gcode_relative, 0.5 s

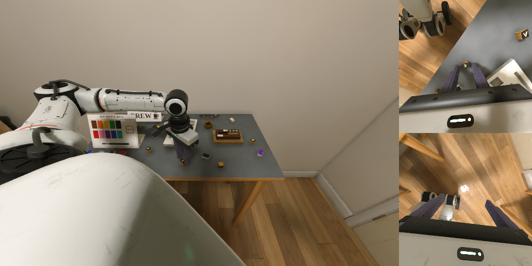R 360 -270 947, 0 0 -100, 0 -100 0, 128. L 329 351 815, 0 0 -100, -3 100 0, 40. Head 45 41. Camera 129 59 1262, 53 53 -66, 71 -71 0

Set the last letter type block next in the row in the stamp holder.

T2 G91 G1 X0.5 Y0.5 Z-7.7 A-0.6 B0.0 C0.4 S39.7
